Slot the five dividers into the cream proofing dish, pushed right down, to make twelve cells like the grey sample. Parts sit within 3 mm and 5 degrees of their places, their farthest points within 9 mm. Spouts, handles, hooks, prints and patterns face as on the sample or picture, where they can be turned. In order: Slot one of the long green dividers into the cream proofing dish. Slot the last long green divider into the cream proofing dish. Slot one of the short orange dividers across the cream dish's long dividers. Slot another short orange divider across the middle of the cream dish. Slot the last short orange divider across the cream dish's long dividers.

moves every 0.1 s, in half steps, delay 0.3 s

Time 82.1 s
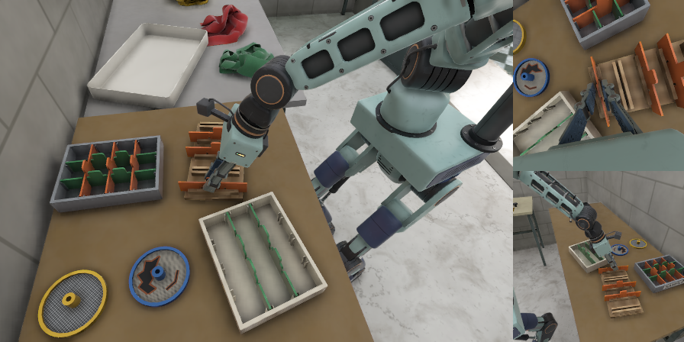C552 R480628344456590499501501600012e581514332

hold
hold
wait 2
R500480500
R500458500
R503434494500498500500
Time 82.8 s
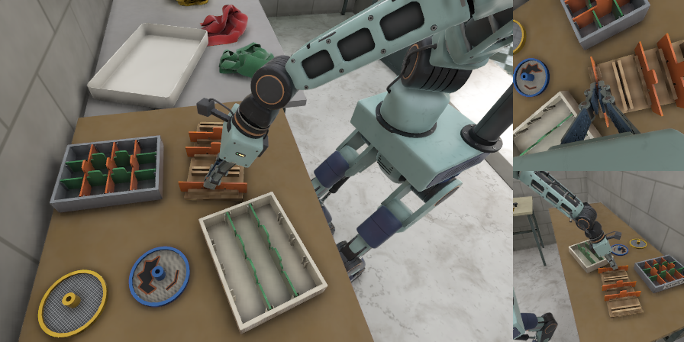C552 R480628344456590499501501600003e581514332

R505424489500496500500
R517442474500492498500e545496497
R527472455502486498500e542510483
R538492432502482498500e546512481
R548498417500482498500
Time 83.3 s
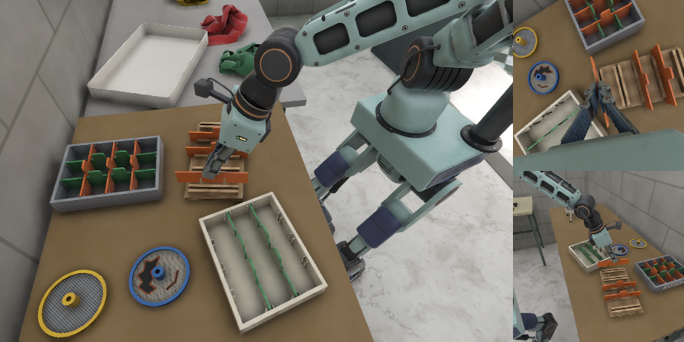C552 R481616343456590498500502600003e588511334

R555500410500480496500
R557500406500480496500
R557502406500480496500
R557502408498480496500e544516487
R553500411498480498500e542522483
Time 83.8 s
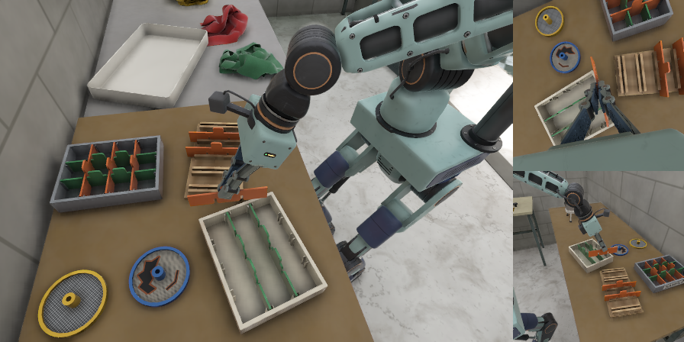C552 R492612325459591493484501599003e601513330

R550500417500480498500e536518488
R540502434500482496500e521508496
R530504453498484496500e508500503
R517508472498490498500e502498502
R508510487
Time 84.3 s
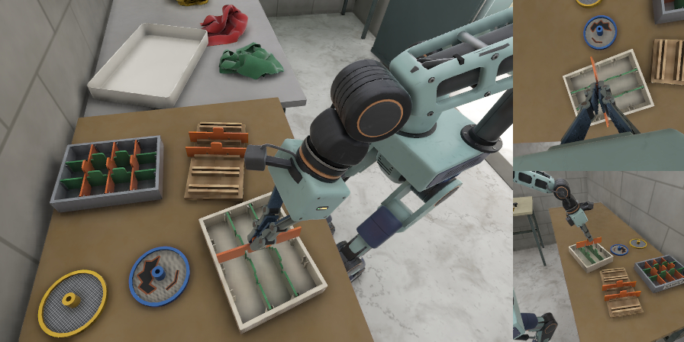C552 R506612300463592486466500594003e613518327

R502510496500498500500
R500508500
hold
hold
hold
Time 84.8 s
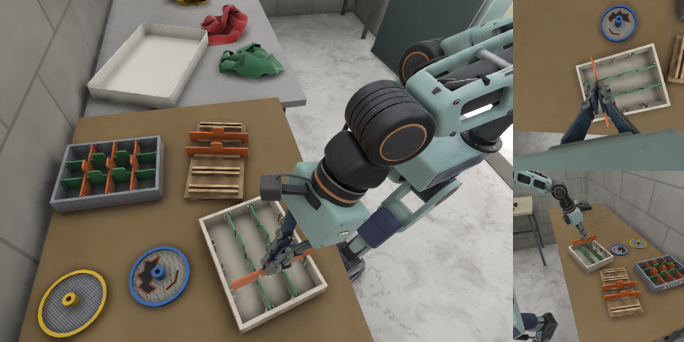C552 R511614293466592483459501591003e614518326

R500514502
R498528504
R498528502
R500522500
R498516500
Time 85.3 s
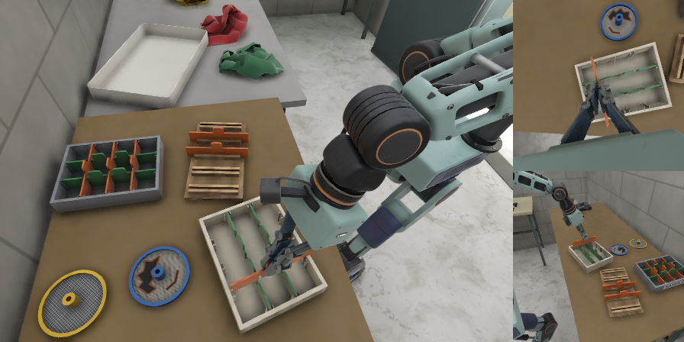C552 R510616293466592483459501591003e614519326

R496512500
R498514498498500504500
R502518500497500508500
R506530501497500508500
R506542501498500504500
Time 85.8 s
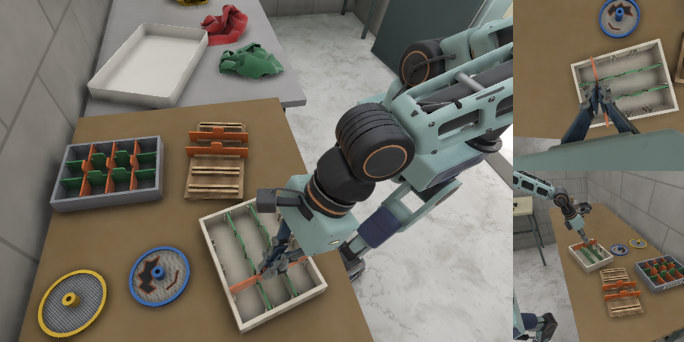C552 R510622293465592483459501591003e612520324

R504546502
R504538502500500500500
R504524500
R504514500
hold
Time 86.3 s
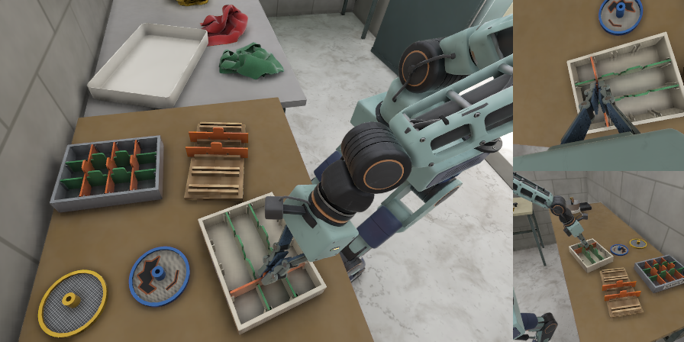C552 R510629293460590481459502591003e611520325

hold
R504508500502500498510
R504502500502500498509
R498496500500500500500
hold
R500498500
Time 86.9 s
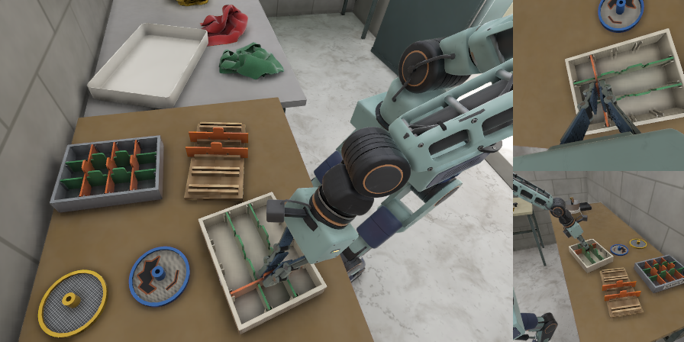C552 R511630293460590481459501591012e611520324

hold
hold
hold
R500480500500500500509
R500458502
R497438508
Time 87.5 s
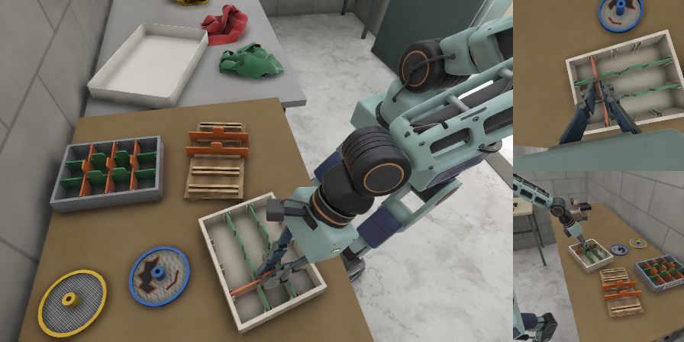C552 R511629294460590481459501591015e611520324

R492430515500504500500
R486450535500508500500
R480480552500510500500
R469496573500514500500
R464500586502514500500e477490507
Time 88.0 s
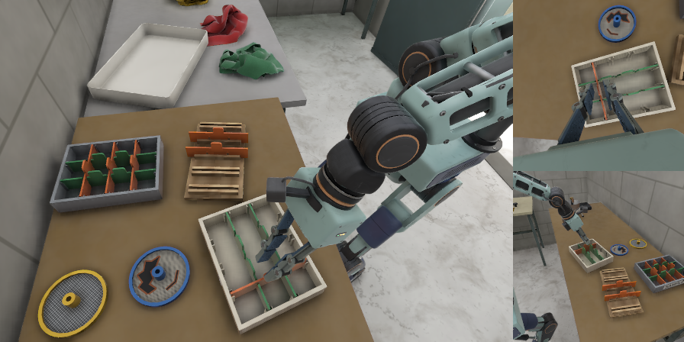C552 R510617295460590481460501592024e615517328

R461500596502514500500e469486508
R460500598500514500500e464482514
R461500596500514500500e460484515
R461500596502514500500e458486515
R461500596502516500500e456486515
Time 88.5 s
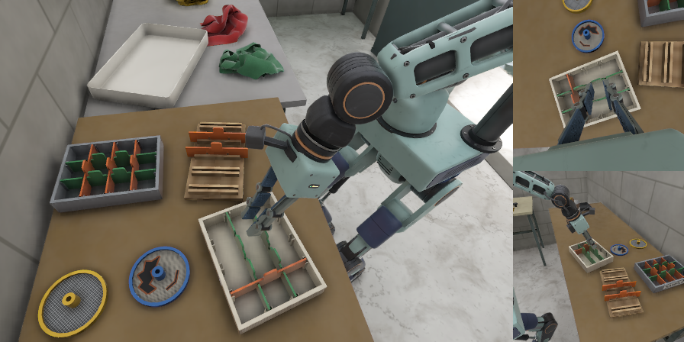C552 R502614315458590486471501596024e610513332

R463500596502516500500
R463500596502514500500
R461500596502514500500
R461500594500514500500
R463500590500514500500
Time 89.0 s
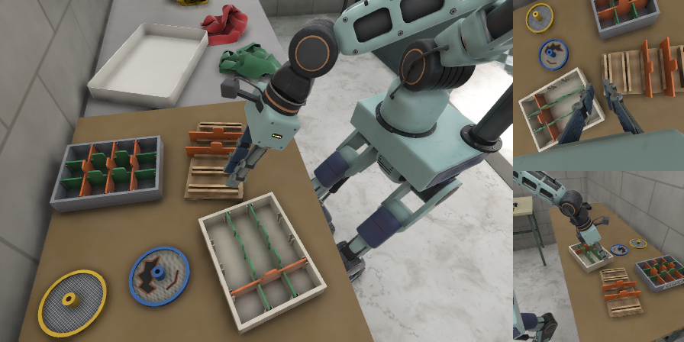C552 R492614341457590492484501599024e598508337

R471500575502514500500
R477504558502512500500
R486510535502508502500
R491514521502506502500
R497514508
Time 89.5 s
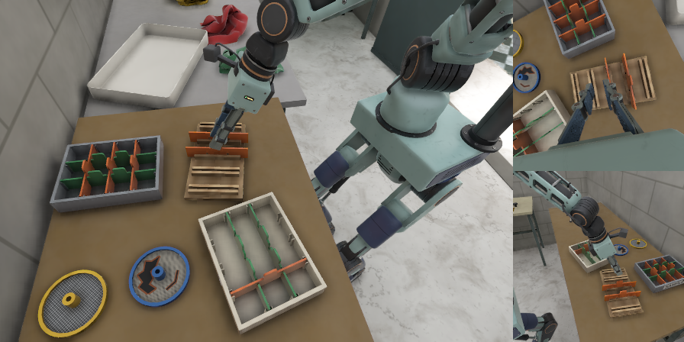C552 R482614366457590498497501600024e584506342

R498510502
R500506500
hold
hold
hold
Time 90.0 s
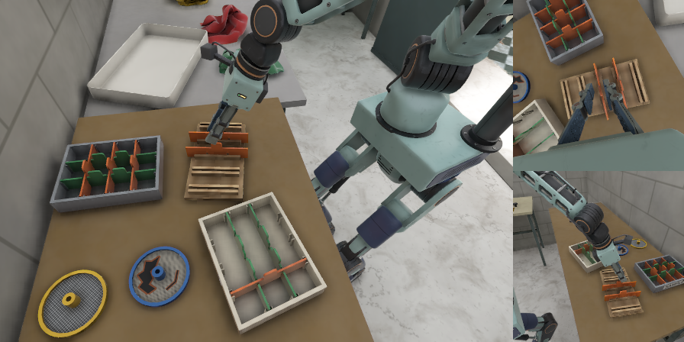C552 R480617371456590500501500600024e579507342

R500516498498500498500
R502534496
R500542498
R502538498
R502530500
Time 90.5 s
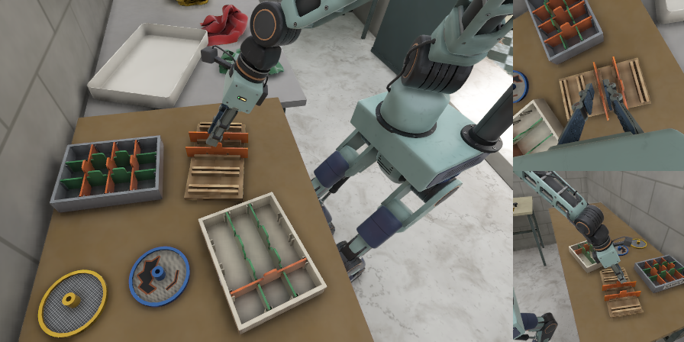C552 R480620371457590500501501600024e578507342

R500518500
R500508500
hold
hold
R500500500500500500476
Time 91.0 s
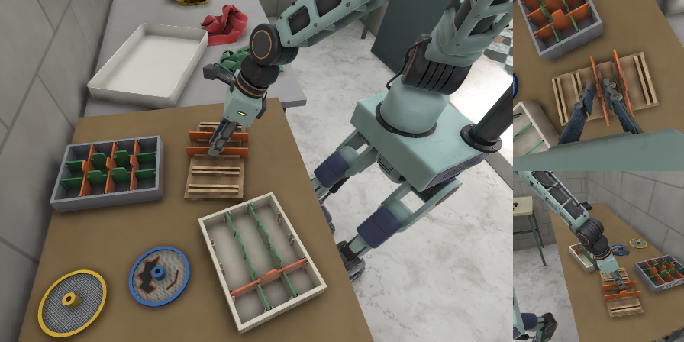C552 R480628370457590500501501600024e573508343

hold
hold
hold
hold
hold
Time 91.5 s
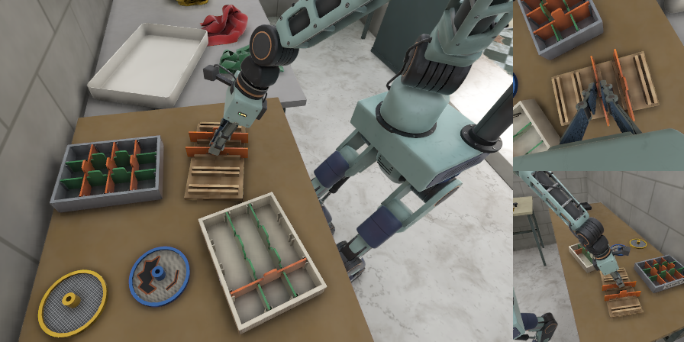C552 R481628370457590500501501600006e573508343

hold
hold
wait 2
R500482500
R500458500
R503434494500498500500
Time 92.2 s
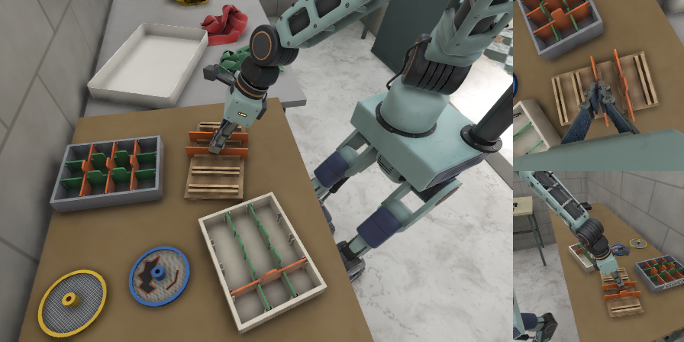C552 R481628370457590500501501600003e573509343

R506424487500496500500
R511442471500494498500
R518470452500490498500
R526492429502486498500
R532500413500482498500
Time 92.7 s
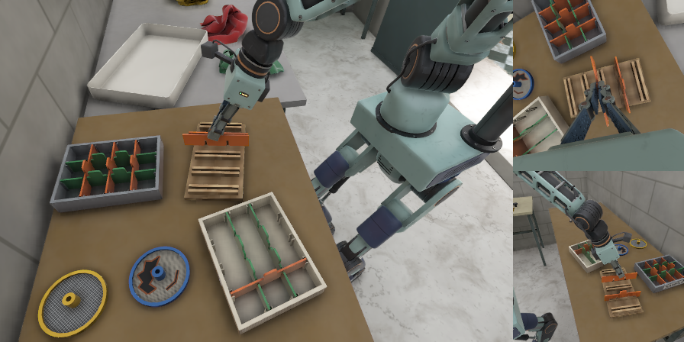C552 R481614368457590499499501600003e581506343

R537502404500482498500
R538502402500484498500
R540500398500482498500
R538500398498482496500
R538500400498482496500
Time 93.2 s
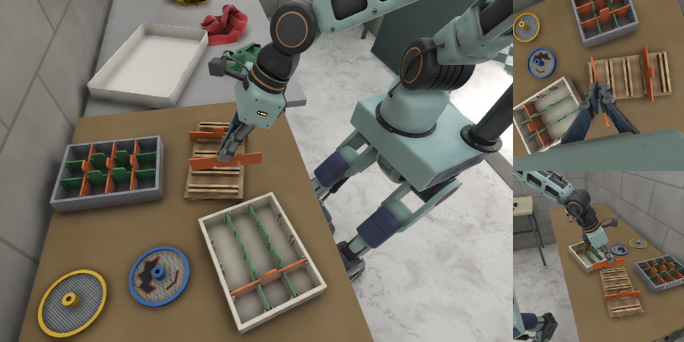C552 R489612347459591494485500599003e593507339

R538502400498482496500
R535500403500484498500
R534500413500484498500
R528500431498484498500
R520502448498486498500
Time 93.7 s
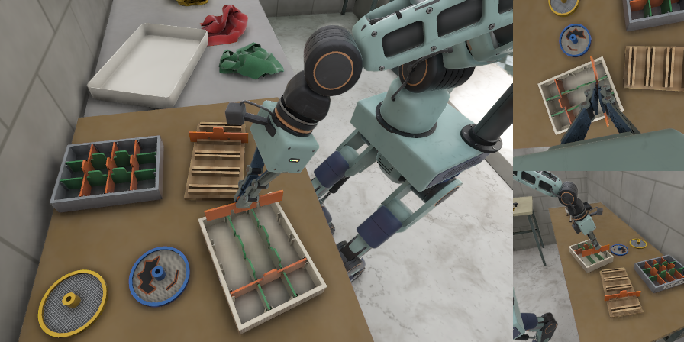C552 R499612320463592488469500595003e604511334

R509508471
R504510486498496500500
R500510496
R500506500
R500504500
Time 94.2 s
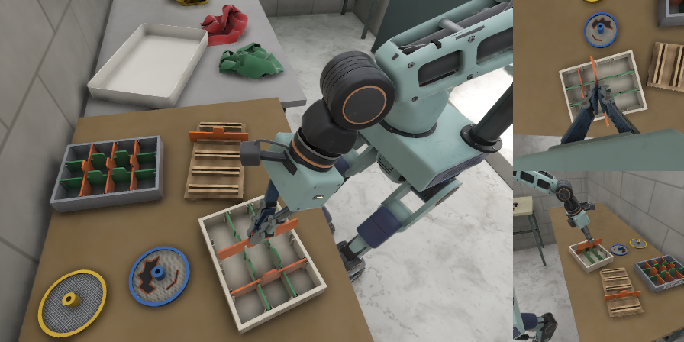C552 R505613305466593484460501591003e608513331

hold
hold
hold
R502514500502500498500
R502528502
R500528502
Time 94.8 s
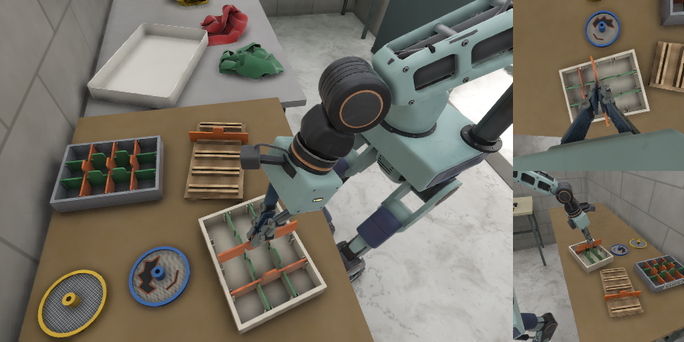C552 R505614305466592483459501591003e608513331

R500520502e497510488
R498516500e497510488
R496514498500500502500e495506493
R498514500498500504500e498500502
R502518500497500506500e501496506
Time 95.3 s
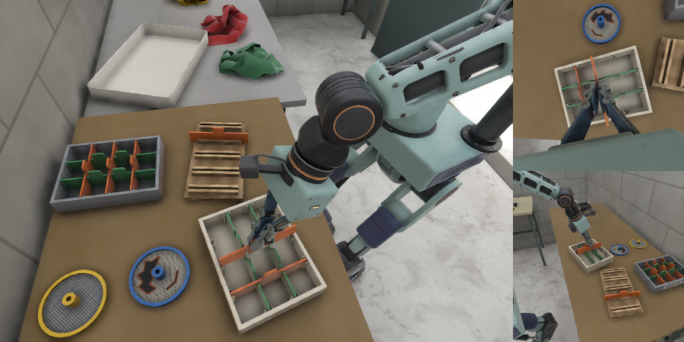C552 R505620305466593484459501591003e606515329

R506530501497500508500
R506542501497500506500
R504542502
R502534502
R502520502
